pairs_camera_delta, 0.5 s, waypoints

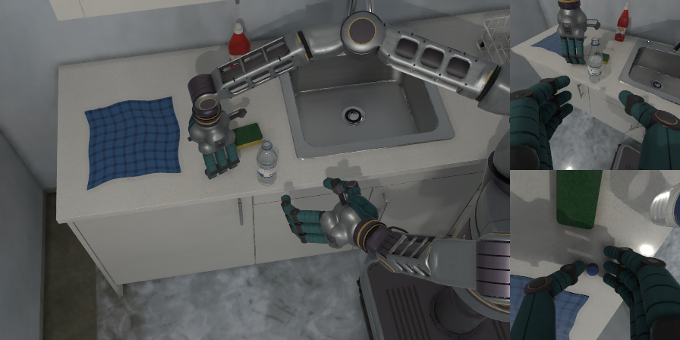R -133 -40 1906, 2 49 87, 48 76 -44, 40, tips 0 -36 231, 37 31 234, 0 32 235, -37 32 235. L 159 78 1653, -50 -33 80, 80 -53 28, 109, tips 0 70 232, 37 -67 235, 0 -67 235, -37 -67 235. Camera 1666, -2 -49 -87

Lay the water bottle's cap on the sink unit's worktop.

R: position x=+0 y=-4 z=-9 rotation rx=+0.7 ry=-2.7 rz=+1.6 grip=+10 thumb thumb_x=+0 thumb_y=-5 thumb_z=+0 index index_x=+0 index_y=+7 index_z=+0 middle middle_x=+0 middle_y=+6 middle_z=+0 ring ring_x=+0 ring_y=+6 ring_z=+0 | L: position x=+0 y=+0 z=+0 grip=+1 thumb thumb_x=+0 thumb_y=+0 thumb_z=+0 index index_x=+0 index_y=+0 index_z=+0 middle middle_x=+0 middle_y=+0 middle_z=+0 ring ring_x=+0 ring_y=+0 ring_z=+0
